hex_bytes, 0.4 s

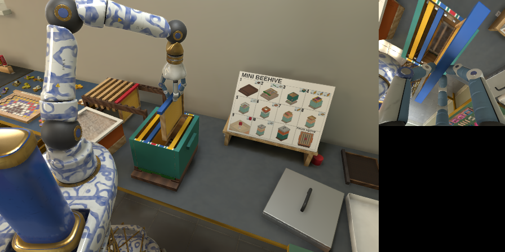R -61 502 824, -7 100 3, 94 7 -34, 19, tips 0 -21 146, 12 10 145, -12 10 144. Base. Camera 884, 0 62 78, 100 0 0

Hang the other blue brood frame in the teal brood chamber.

80682DA5A81F803800F94800800800800800800800800800800800800
